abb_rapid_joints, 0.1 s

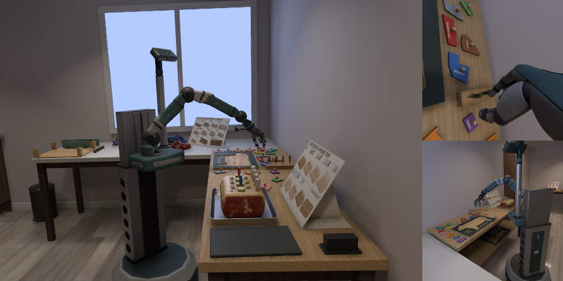R joints -52 37 84 18 -34, 482 539 151, 36 -8 -93, 19 98 -1, 18, tips 15 24 124, 15 70 126, 6 44 74. Torso joints 605. Base. Camera 1600 -1006 559, -70 69 -19, 71 71 -3
MoveAbsJ [-52.5,36.5,83.9,18.0,-34.0], vmax, fine, tool0;
g_MoveTo 17.6;
Set_thumb [15.0,24.1,124.5];
Set_index [15.4,69.8,125.8];
Set_middle [5.8,43.6,74.4];
Set_torso [605.3];
Set_base [0.0,0.0,0.0];

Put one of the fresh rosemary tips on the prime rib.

MoveAbsJ [-52.4,44.4,74.4,19.0,-33.7], vmax, fine, tool0;
g_MoveTo 17.7;
Set_thumb [15.2,23.9,124.5];
Set_index [15.3,69.7,125.7];
Set_middle [5.7,43.7,74.6];
